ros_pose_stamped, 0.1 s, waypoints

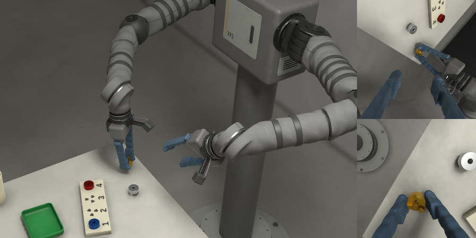R 588 92 884, -7 8 -99, 75 66 0, 28. L 537 288 1035, 14 -76 -64, 51 -49 70, 52. Camera 1246 1296 2084, -46 -65 -60, -83 55 4
right_pose: {position: {x: 0.5879, y: 0.0916, z: 0.8839}, orientation: {x: -0.411, y: -0.910, z: -0.022, w: 0.047}}
right_gripper: {position: 0.0281}
left_pose: {position: {x: 0.5372, y: 0.2882, z: 1.0345}, orientation: {x: 0.863, y: 0.272, z: -0.051, w: 0.424}}
left_gripper: {position: 0.0522}

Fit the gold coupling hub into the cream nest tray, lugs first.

right_pose: {position: {x: 0.5874, y: 0.0917, z: 0.9022}, orientation: {x: -0.442, y: -0.890, z: -0.046, w: 0.102}}
right_gripper: {position: 0.0000}
left_pose: {position: {x: 0.5433, y: 0.2806, z: 1.0325}, orientation: {x: 0.851, y: 0.279, z: -0.051, w: 0.443}}
